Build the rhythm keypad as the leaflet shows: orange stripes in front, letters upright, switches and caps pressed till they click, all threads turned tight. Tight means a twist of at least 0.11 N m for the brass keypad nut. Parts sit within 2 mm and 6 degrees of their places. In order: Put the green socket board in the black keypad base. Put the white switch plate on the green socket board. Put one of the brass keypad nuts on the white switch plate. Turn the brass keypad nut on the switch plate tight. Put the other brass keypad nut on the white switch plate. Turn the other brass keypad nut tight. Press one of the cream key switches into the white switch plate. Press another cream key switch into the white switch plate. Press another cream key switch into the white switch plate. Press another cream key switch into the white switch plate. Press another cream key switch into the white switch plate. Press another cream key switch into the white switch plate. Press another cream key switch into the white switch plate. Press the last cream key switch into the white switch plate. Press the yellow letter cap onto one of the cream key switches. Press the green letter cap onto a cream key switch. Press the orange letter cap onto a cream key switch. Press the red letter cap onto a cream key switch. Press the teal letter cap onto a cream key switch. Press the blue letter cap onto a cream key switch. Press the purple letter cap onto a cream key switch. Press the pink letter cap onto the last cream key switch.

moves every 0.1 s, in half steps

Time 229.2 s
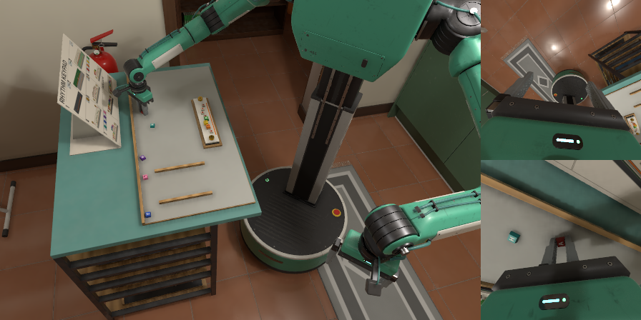C552 R410766522500600501425500567017e489672564 L576696322501600500412501548110e667647356

Re446466492
R508492503e456474489
R508474503
R514448498500508500500
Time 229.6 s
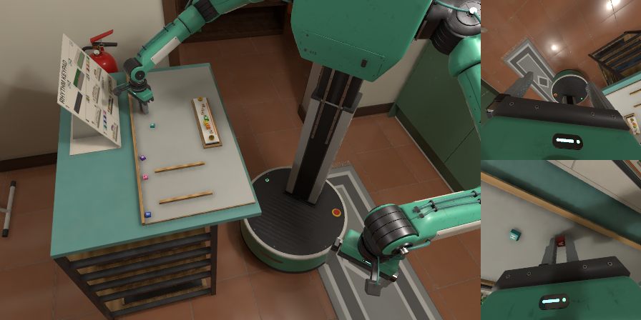C552 R410763522500600501425499567017e483663569 L576696322501600500412501548110e667647356

R529428492500520500500
R549438485500536500500
R571470476498552499500
R581494469498562499500
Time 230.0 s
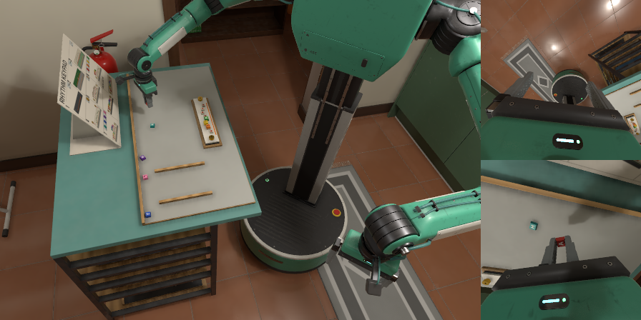C552 R419751519500600500446500584017e490661576 L576695322501600500412501548110e667647356

R583502467500566500500
R583502467500566500500e532542484
R584500469500566500500e533540483
R583500470500564500500
